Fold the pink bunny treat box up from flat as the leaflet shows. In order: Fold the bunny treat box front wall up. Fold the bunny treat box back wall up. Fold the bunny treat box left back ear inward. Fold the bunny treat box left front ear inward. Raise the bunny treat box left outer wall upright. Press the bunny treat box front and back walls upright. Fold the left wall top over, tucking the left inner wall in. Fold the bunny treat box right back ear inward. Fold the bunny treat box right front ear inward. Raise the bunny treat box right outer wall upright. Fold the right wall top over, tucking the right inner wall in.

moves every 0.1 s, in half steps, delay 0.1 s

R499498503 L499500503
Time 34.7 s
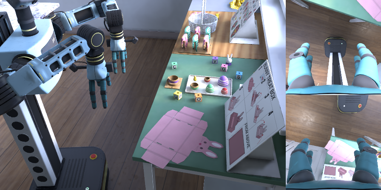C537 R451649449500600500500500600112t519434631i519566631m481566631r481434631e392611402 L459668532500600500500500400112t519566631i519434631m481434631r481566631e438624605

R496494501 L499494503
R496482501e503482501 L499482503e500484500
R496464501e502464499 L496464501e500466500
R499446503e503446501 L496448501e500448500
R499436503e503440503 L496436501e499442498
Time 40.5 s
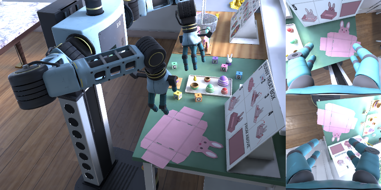C537 R507645431519593530535465587068t519459626i519543629m481543629r481457629e425594385 L542656504515593466455476414095t519555631i519444631m481444631r481556631e530612596

R551568579533500474500t500512487i500486485m500486485r500514485 L532542583466506482500t500496500i500504500m500504500r500496500
R551568579533500474500t500509492i500490489m500490489r500510489 L532542583466506482500t500495500i500504500m500504500r500496500
R548566573532502478500t500508496i500492493m500492493r500508493 L531540579468506484500t500496500i500504500m500504500r500496500
R533546552523502484500t500503498i500492496m500492496r500508496 L524528554478504488500t500495500i500504500m500504500r500496500
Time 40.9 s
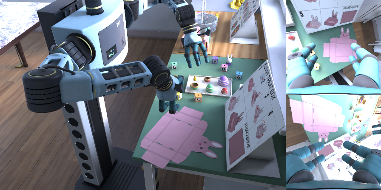C537 R517657445531582547529444578036t519475610i519527612m481527612r481473612e432596384 L548664518523582447448465422085t519550631i519448631m481449631r481551631e510615616

Rt500504500i500496498m500496498r500504498 Lt500495500i500504500m500504500r500496500
Rt500503500i500498499m500498499r500502499 L503502509t500495500i500504500m500504500r500496500
Rt500501499i500498498m500498498r500502498 Lt500495500i500504500m500504500r500496500
Rt500503498i500494497m500494497r500506497 Lt500495500i500504500m500504500r500496500
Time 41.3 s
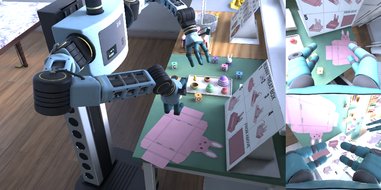C537 R520661450535577553526437573026t519480610i519522610m481522610r481478610e436599384 L551666523525577441445461426075t519544631i519453631m481453631r481547631e500614622

Rt500501499i500498499m500498499r500502499 Lt500495500i500504500m500504500r500495500
Rt500503499i500496499m500496499r500503499 Lt500495500i500504500m500504500r500495500
Rt500500501i500501501m500501501r500499501 Lt500495500i500504500m500504500r500495500
Rt500499501 L497498500t500495500i500504500m500505500r500495500
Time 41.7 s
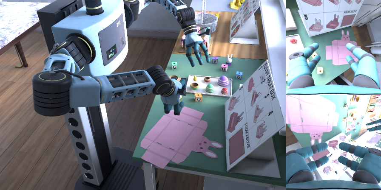C537 R520661450536577553526437573021t519482608i519518608m481518608r481481608e436599384 L551666523525577441446461426065t519538631i519457631m481457631r481542631e500614622

Lt500495500i500505500m500505500r500495500
Lt500495500i500505500m500505500r500495500
Lt500495500i500505500m500505500r500495500
Lt500495500i500505500m500505500r500495500
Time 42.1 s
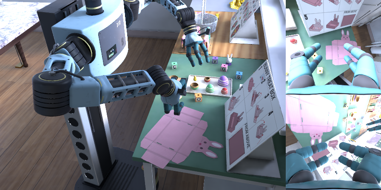C537 R520661450536577553526437573023t519480609i519520609m481520609r481480609e436599384 L551666523525577441446461426054t519532631i519462631m481462631r481537631e500614622

Lt500495500i500505500m500505500r500495500
Lt500495500i500505500m500505500r500495500
Lt500495500i500505500m500505500r500495500
Lt500495500i500505500m500505500r500495500
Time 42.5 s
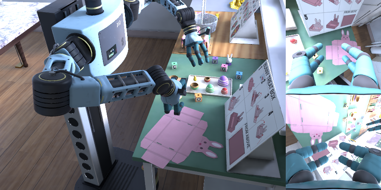C537 R520661450536577553526437573023t519480609i519520609m481520609r481480609e436599384 L551666523525577441446461426043t519526631i519467631m481468631r481532631e500614622

Lt500495500i500505500m500505500r500495500
Lt500495500i500505500m500506500r500495500
R500498506501498499500 Lt500495500i500506500m500506500r500494500
R502496517504494493500 Lt500495500i500506500m500506500r500494500
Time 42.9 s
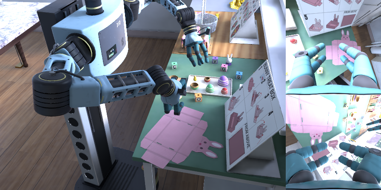C537 R520661450536577553526437573023t519480609i519520609m481520609r481480609e436599384 L551666523525577441446461426032t519520631i519472631m481473631r481526631e500614622

R511492534509486486500e516498502 Lt500495500i500506500m500506500r500494500
R519488551513480476500e527500505 Lt500494500i500506500m500506500r500494500
R528482564516478468500e538502508 Lt500494500i500506500m500506500r500494500
R536478576519478459500e544510508 Lt500494500i500506500m500506500r500494500
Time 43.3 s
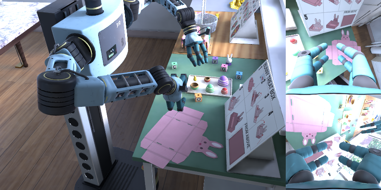C537 R523660457537570560514431571023t519480609i519520609m481520609r481480609e439599384 L551666523525577442446461425019t519514631i519479631m481480631r481520631e500614622

R545476584520480451500e555518511 Lt500494500i500506500m500506500r500494500
R555476586518484444500e558520511 Lt500494500i500506500m500506500r500494500
R563478581516492438500e566530517 Lt500495500i500506500m500506500r500494500
R570488571507504435500 L497500500i500506500m500506500r500494500
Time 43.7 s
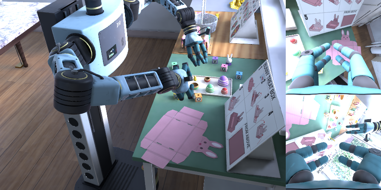C537 R531655472547551572485424563023t519480609i519520609m481520609r481480609e448600386 L551666523525577442446461425005t519507631i519486631m481487631r481513631e500614622

R574504560494516439500e572548526 Li500506500m500506500r500494500
R570524547480524444500e573556533 Lt500499500i500506500m500506500r500494500
R561552533463532455500e573564536 Li500506500m500505500
R546582522446534469500e570566541 Lt500495498i500507497m500506497r500494497
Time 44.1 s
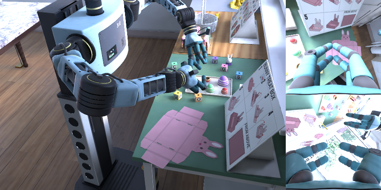C537 R545656482567534566465436568023t519480609i519520609m481520609r481480609e460607391 L551666523525577442446461425000t519505632i519491632m481493632r481507632e500614622

R522608515431530486500e567572550 Lt500495498m500506497r500494497
R494630511418522504500e560578554 Lt500497499i500504498m500504498r500496498
R460638513409510521500e552580558 Lt500496498i500505497m500505498r500495498
R426642515404494536500e545578562 Li500506498
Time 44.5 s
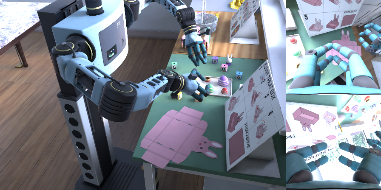C537 R549675484579549538473472592023t519480609i519520609m481520609r481480609e472619399 L551666523525577441446461425000t519505632i519492632m481493631r481506631e500614622

R399636519406478549500e538574563
R378620523414464557500e532566563
R365598524422454563500e525564561 Lt500497499
R362576524432448562500e518558557
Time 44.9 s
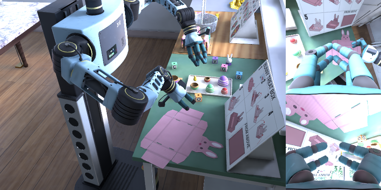C537 R532699487558581511462515591023t519480609i519520609m481520609r481480609e478632409 L551666523525577441446461426000t519504631i519492632m481493631r481506631e500614622

R369554522445444561500e513552554 Lt500498498i500505497
R384536520458448554500e509542547 Lm500504498
R403520515469454546500e506534538
R426510510478464535500e504524530
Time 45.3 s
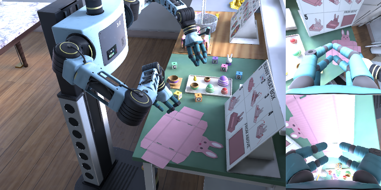C537 R510708490527596496430523567023t519480609i519520609m481520609r481480609e480641417 L551666523525577441446461426000t519505631i519492631m481493631r481506631e500614622

R450506506487476524500e502516520 Lr500496498
R474502502493488513500e501508513
Li500504498
hold
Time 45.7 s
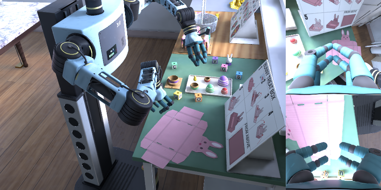C537 R502709491515598491418518555023t519480609i519520609m481520609r481480609e481644421 L551666523525577441446461426000t519505630i519492631m481493631r481506631e500614622

Lt500498499
R497498500 Lm500504498
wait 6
L493498493497500503500
L488496481491500508500i500503498
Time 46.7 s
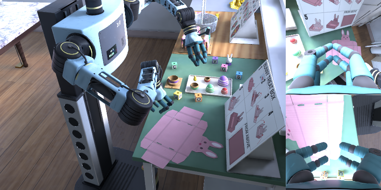C537 R502709491515598490418518555023t519480609i519520609m481520609r481480609e481644421 L551666523525577441446461426000t519505630i519492630m481493631r481506631e500614622

L482492467483498517500t500498499
L478486451474498525500r500497498
L475478439464496535500
L473468426457492544500i500504499
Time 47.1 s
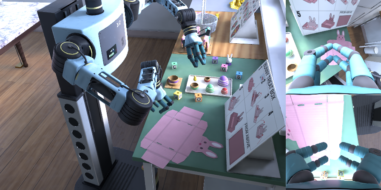C537 R502709491515598490418518555023t519480609i519520609m481520609r481480609e481644421 L548665518519573435450450429000t519505630i519492630m481493631r481506631e502614621

L476458417449488551500m500503498
L485448412445482558500
L501440411440474565500
L519436413439464575500
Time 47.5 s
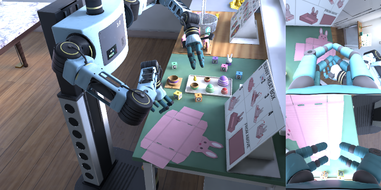C537 R502709491515598490418518555023t519480609i519520609m481520609r481480609e481644421 L545658504505556417473421445000t519505630i519492630m481493630r481506630e508616618

L543440418440454582500
L565452427444446589500e548528457
L584474437451438594500e546532453
L596504450459432599500
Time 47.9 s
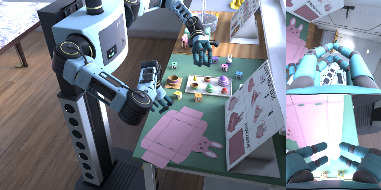C537 R502709491515598490418518555023t519480609i519520609m481520609r481480609e481644422 L551648490508526404525406477000t519505630i519492630m481493630r481506630e516620612

L597542460471430605500e539544449
R496500498 L588580471482430611500e535548447
L566616479496432617500e532548444
L533644485509438619500e527548444
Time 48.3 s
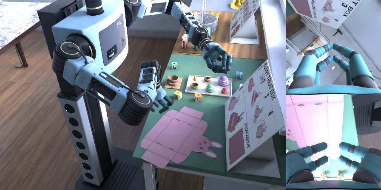C537 R502709491515598490418518555023t519480609i519520609m481520609r481480609e481645422 L569652482533519408577439515000t519505630i519492630m481493630r481506630e523627603

L493660487517446619500e522548445
L455662490524456618500e517548445
L424652495528466617500e511546451
L400632499529476611500e505544456
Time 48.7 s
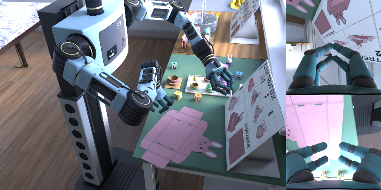C537 R502709491515598490418518555023t519480609i519520609m481520609r481480609e481645421 L571679480537551423590500543000t519505630i519492630m481493630r481506630e527635594

L383608502527486604500e502540462
L377580501523492597500e498538466
L378552500518498588500e496536470
L387530497514502578500i500503499e495532474
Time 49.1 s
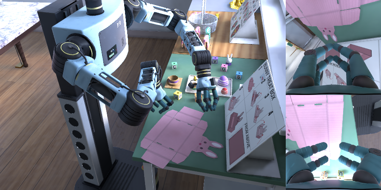C537 R502709491515598490418518555023t519480609i519520609m481520609r481480609e481645421 L552701481503576435569545557000t519505630i519492630m481493630r481506630e528642587

L402514496510506565500
L421502495506506552500
L442496497502504540500
L462496498501504527500
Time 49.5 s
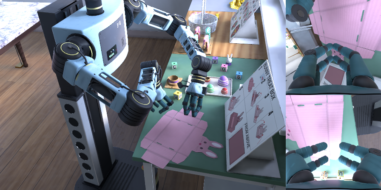C537 R502709491515598490418518555023t519480609i519520609m481520609r481480609e481645421 L534705480470575441546566559000t519505630i519492631m481493630r481506630e527647584

L479496498
hold
hold
hold
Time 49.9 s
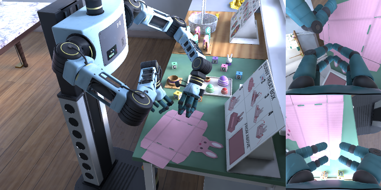C537 R502709491515598490418518555023t519480609i519520609m481520609r481480609e481645421 L529704480460571441539571559000t519505630i519492631m481493630r481506630e526649583

R498520504496500493500 L499536499
R497540508489500486500 L499572496
R497554514486500480500 L499598496
R497558514485498478500 L500600497500498497500
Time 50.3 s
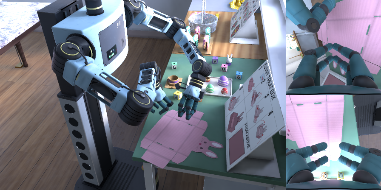C537 R502712491518598488419522554023t519480609i519520609m481520609r481480609e481646423 L529709479460570441539571558000t519505630i519492631m481493630r481506630e525651581

R495558515486498477500 L499582499
R495556513488500478500 L497558500
R494538508490500484500 L497540500
R496518504 L500532500
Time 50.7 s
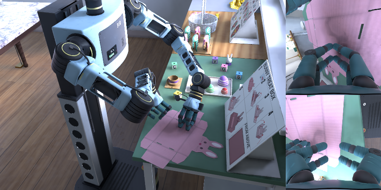C537 R502723493530593479422537552023t519480609i519520609m481520609r481480609e482651431 L529724479461570441539571558000t519505630i519492631m481493630r481506630e522657577

L499526499t500495498i500510496m500510496r500492497
Lt500489494i500525486m500525486r500482489
L497520497t500483489i500537474m500537474r500473480
Lt500483489
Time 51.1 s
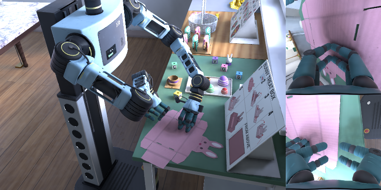C537 R501725494534591477424541550023t519480609i519520609m481520609r481480609e481652434 L529726479461571441540571559000t519499628i519489631m481490631r481500627e522658576

Li500537474m500538474
Lr500475481
Li500538474m500538473
Lt500484490m500539473r500475481
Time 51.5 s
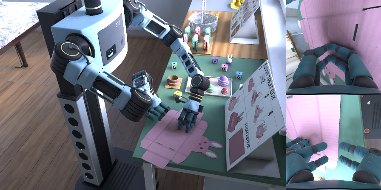C537 R502725494534591477424541551023t519480609i519520609m481520609r481480609e481652434 L529727480462572442540569560000t519497627i519489631m481490632r481498626e522658576

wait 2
R503502497
Li500539473m500539472
R502500496
hold
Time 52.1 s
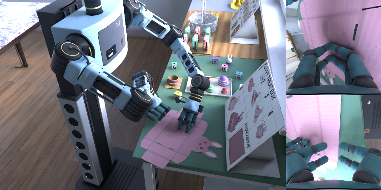C537 R502725494534591477424541551023t519480609i519520609m481520609r481480609e481652434 L529727480462572442540569560000t519497627i519489632m481490632r481497626e522658576

hold
hold
R503512497
R504524496 L494516494
R506526494
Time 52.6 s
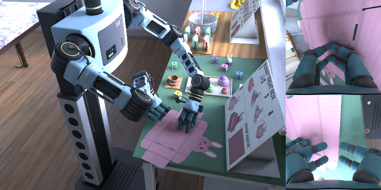C537 R502725494534591477424541551023t519480609i519520609m481520609r481480609e481652433 L529727480462572442540569560000t519497627i519489632m481490632r481497626e522658576

R506518494
R509508492
R510504490
R512500489
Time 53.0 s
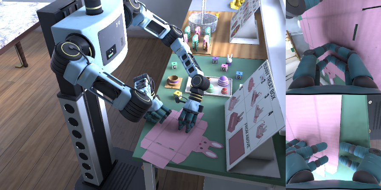C537 R503729493534591477424541551023t519480609i519520609m481520609r481480609e481653434 L529727480462572442540569560000t519497627i519489632m481490632r481497626e522658576

R514500489m500500501
R512494492i500500501
R512490492
R512486492
